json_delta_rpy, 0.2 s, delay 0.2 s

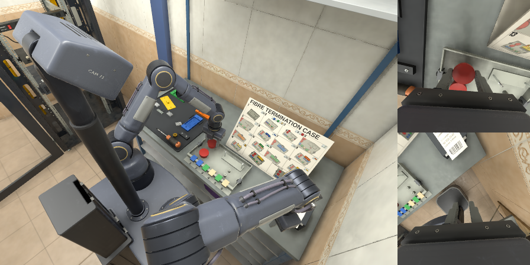R 241 -400 251, 0 0 -100, -50 -86 0, 26. L 467 25 55, 0 0 -100, 20 -98 0, 52. Base. Camera -74 -364 902, 48 44 -76, 69 -72 2

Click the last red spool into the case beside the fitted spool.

{"left": {"position": {"x": -0.5, "y": 0.6, "z": -5.2}, "grip": 0.39}}
